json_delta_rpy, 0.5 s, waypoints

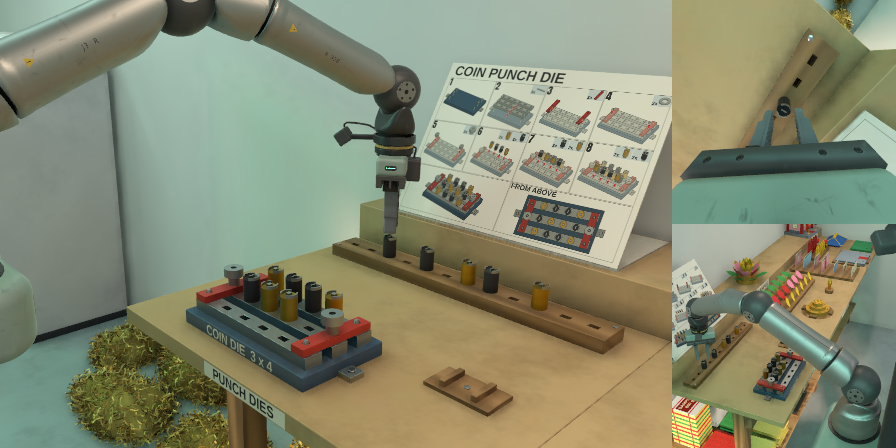R 694 -160 80, 0 0 -100, 80 60 0, 30. Base. Camera -116 -861 405, 67 69 -29, 72 -69 1

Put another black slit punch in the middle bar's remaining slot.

{"arm": {"position": {"x": -0.2, "y": -0.4, "z": -29.6}}, "base": {"forward": 0.0, "left": 0.1, "turn_left": 0.0}}
